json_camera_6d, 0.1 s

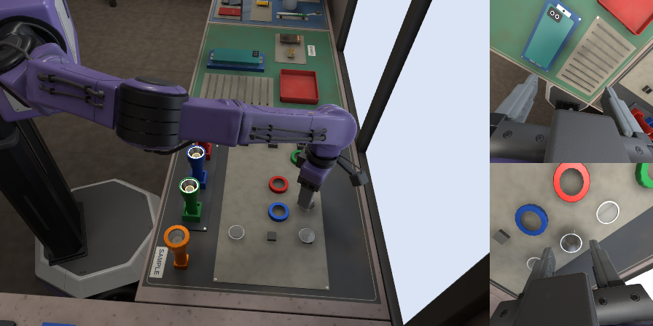R 150 69 833, -5 65 75, 54 -62 57, 52. L -16 -446 1040, -4 66 75, 35 72 -60, 94. Base. Camera 722, 4 -66 -75
{"right": {"position": [0.150, 0.069, 0.833], "rotation": [-0.841, -0.437, 0.320, 0.538, -0.617, 0.574], "gripper": 0.052}, "left": {"position": [-0.016, -0.446, 1.040], "rotation": [0.937, -0.233, 0.258, 0.345, 0.718, -0.604], "gripper": 0.094}, "base": [0.000, 0.000, 0.000]}

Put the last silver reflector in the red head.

{"right": {"position": [0.150, 0.073, 0.836], "rotation": [-0.841, -0.430, 0.327, 0.539, -0.618, 0.573], "gripper": 0.052}, "left": {"position": [-0.016, -0.447, 1.040], "rotation": [0.937, -0.233, 0.258, 0.345, 0.718, -0.604], "gripper": 0.094}, "base": [0.000, 0.000, 0.000]}
